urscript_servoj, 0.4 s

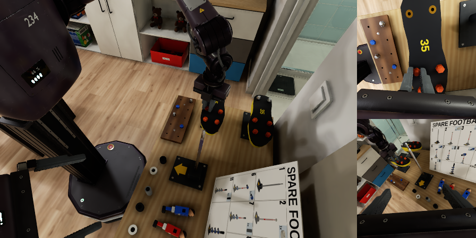R joints -38 56 67 144 -71 22 -80, 370 -241 334, 53 64 -56, 56 -76 -33, 110. L joints 110 26 -126 85 -64 20 41, 548 166 149, 0 0 -100, 96 -29 0, 14. Torso joints 737. Base. Camera 551 -282 669, -15 57 -81, 97 25 0
servoj([-0.6616, 0.9783, 1.1740, 2.5161, -1.2337, 0.3758, -1.3878]) # right
rq_move(0) # right
servoj([1.9178, 0.4451, -2.2065, 1.4843, -1.1145, 0.3460, 0.7233]) # left
rq_move(222) # left
set_torso([0.737])
set_base([0.000, 0.000, 0.0000])

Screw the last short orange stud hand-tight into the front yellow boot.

servoj([-0.6618, 0.9767, 1.1755, 2.5165, -1.2348, 0.3771, -1.3885]) # right
servoj([1.9270, 0.4402, -2.2215, 1.4919, -1.1008, 0.3536, -0.1619]) # left
rq_move(236) # left
set_base([0.000, 0.000, -0.0001])
